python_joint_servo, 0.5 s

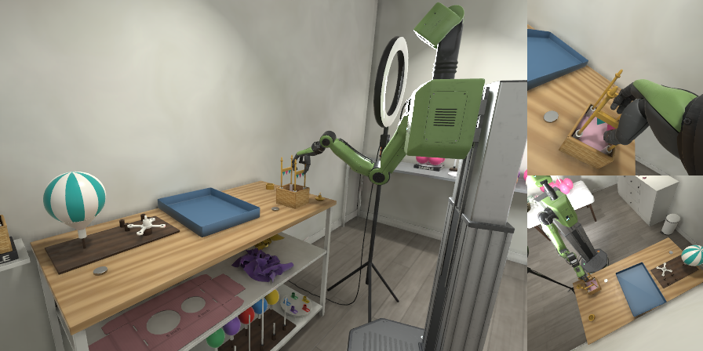R joints 17 17 110 -82 23, 576 -280 197, 18 -5 -98, 92 -35 19, 45, tips 15 17 124, 24 76 126, 6 76 126, -10 40 66. Torso joints 762. Base. Camera 242 1080 521, 36 -90 -25, -93 -37 1
arm.servo_j([0.299, 0.291, 1.922, -1.432, 0.398])
arm.gripper.move(0.045)
arm.move_thumb(0.015, 0.017, 0.124)
arm.move_index(0.024, 0.076, 0.126)
arm.move_middle(0.006, 0.076, 0.126)
arm.move_ring(-0.010, 0.040, 0.066)
torso.move(0.762)
base.move(0.000, 0.000, 0.000)

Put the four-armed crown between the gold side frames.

arm.servo_j([0.342, 0.330, 2.108, -1.608, 0.529])
arm.gripper.move(0.044)
arm.move_middle(0.006, 0.077, 0.126)
